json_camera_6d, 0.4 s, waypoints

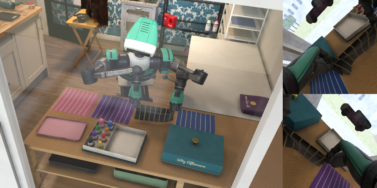R -26 73 1691, -7 81 58, -3 58 -81, 0, tips 14 37 125, 24 48 125, 6 49 126, -10 43 56, -22 41 51. L 188 101 1681, -7 81 58, 30 -54 78, 0, tips 16 -43 123, 21 -57 125, 4 -53 123, -10 -40 66, -22 -39 60. Base. Camera 1993, 7 -80 -59
{"right": {"position": [-0.026, 0.073, 1.691], "rotation": [0.997, 0.077, 0.015, -0.032, 0.582, -0.813], "gripper": 0.000, "thumb": [0.014, 0.037, 0.125], "index": [0.024, 0.048, 0.125], "middle": [0.006, 0.049, 0.126], "ring": [-0.010, 0.043, 0.056], "little": [-0.022, 0.041, 0.051]}, "left": {"position": [0.188, 0.101, 1.681], "rotation": [-0.950, -0.231, 0.208, 0.303, -0.541, 0.785], "gripper": 0.000, "thumb": [0.016, -0.043, 0.123], "index": [0.021, -0.057, 0.125], "middle": [0.004, -0.053, 0.123], "ring": [-0.010, -0.040, 0.066], "little": [-0.022, -0.039, 0.060]}, "base": [0.000, 0.000, 0.000]}

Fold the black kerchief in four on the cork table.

{"right": {"position": [-0.026, 0.073, 1.691], "rotation": [0.997, 0.077, 0.016, -0.032, 0.582, -0.813], "gripper": 0.000, "thumb": [0.016, 0.051, 0.121], "index": [0.022, 0.042, 0.123], "middle": [0.006, 0.045, 0.123], "ring": [-0.010, 0.044, 0.056], "little": [-0.022, 0.041, 0.051]}, "left": {"position": [0.188, 0.101, 1.681], "rotation": [-0.951, -0.230, 0.208, 0.303, -0.539, 0.786], "gripper": 0.000, "thumb": [0.019, -0.054, 0.118], "index": [0.021, -0.050, 0.123], "middle": [0.005, -0.051, 0.122], "ring": [-0.010, -0.040, 0.066], "little": [-0.021, -0.039, 0.060]}, "base": [0.000, 0.000, 0.000]}
